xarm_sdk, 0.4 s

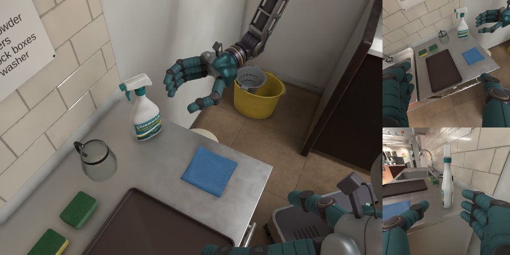R 698 -520 1010, 91 37 -17, 38 -93 -1, 98, tips 0 -68 232, 37 58 234, 0 58 234, -37 58 234. L 697 64 1249, 47 -56 -68, -87 -42 -25, 202, tips 0 120 232, 37 -117 234, 0 -117 234, -37 -117 234. Camera 875 193 1789, -17 -58 -80, -96 28 0
right.set_servo_cartesian([697.8, -519.9, 1009.9, -178.1, -80.5, 20.1])
right.set_gripper_position(411)
right.move_thumb(0.0, -67.9, 231.9)
right.move_index(36.8, 58.0, 234.4)
right.move_middle(0.0, 58.0, 234.4)
right.move_ring(-36.8, 58.0, 234.4)
left.set_servo_cartesian([697.3, 63.8, 1249.4, -159.7, -43.5, -78.7])
left.set_gripper_position(850)
left.move_thumb(0.0, 119.6, 231.8)
left.move_index(36.8, -116.9, 234.5)
left.move_middle(0.0, -116.9, 234.5)
left.move_ring(-36.8, -116.9, 234.5)

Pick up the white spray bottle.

right.set_servo_cartesian([705.4, -516.8, 1007.3, -180.7, -79.8, 21.7])
right.set_gripper_position(371)
right.move_thumb(0.0, -58.9, 231.9)
right.move_index(36.9, 55.7, 234.5)
right.move_middle(0.0, 55.7, 234.5)
right.move_ring(-36.9, 55.7, 234.5)
left.set_servo_cartesian([696.4, 64.4, 1249.6, -159.7, -43.6, -78.8])
